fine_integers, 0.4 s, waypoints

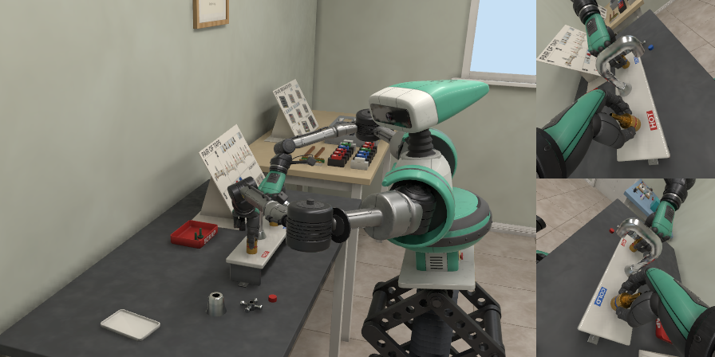R 488 -104 104, 0 -1 -100, 11 99 -1, 22, tips 15 28 124, 25 64 125, 6 65 125, -10 41 58, -22 40 52. L 490 109 105, -1 0 -100, -26 97 1, 21, tips 16 -30 124, 24 -67 125, 6 -66 125, -9 -41 58, -21 -41 53. Base. Camera -2 1510 812, 29 -90 -33, -95 -31 2
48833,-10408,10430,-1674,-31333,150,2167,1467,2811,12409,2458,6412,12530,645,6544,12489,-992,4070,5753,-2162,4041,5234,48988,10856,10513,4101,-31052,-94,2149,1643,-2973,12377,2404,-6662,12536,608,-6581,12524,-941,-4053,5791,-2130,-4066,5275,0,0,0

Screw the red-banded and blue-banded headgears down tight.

48778,-10246,10461,-11391,-29265,56,635,1683,4762,11824,2247,5400,12232,638,5790,12240,-983,4217,5584,-2166,4152,5104,49047,10793,10576,-5915,-30762,-69,649,1733,-5221,11557,2180,-5397,12130,597,-5318,12031,-992,-4129,5674,-2128,-4159,5110,2,-2,0
